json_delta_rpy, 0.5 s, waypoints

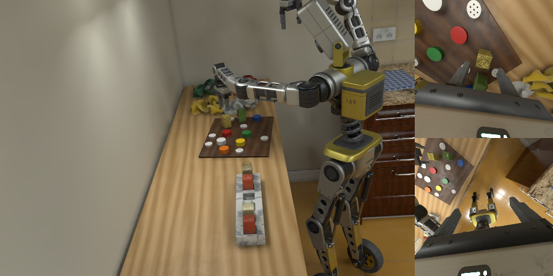R 390 -103 518, 0 0 -100, 0 -100 0, 110. L 610 206 135, 0 0 -100, 96 -26 0, 61. Base. Camera -936 1505 974, 72 -54 -45, -64 -75 -13

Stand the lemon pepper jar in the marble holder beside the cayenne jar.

{"left": {"position": {"x": -0.3, "y": -2.5, "z": -69.0}, "rotation": {"roll": -0.1, "pitch": -0.1, "yaw": -0.1}}}
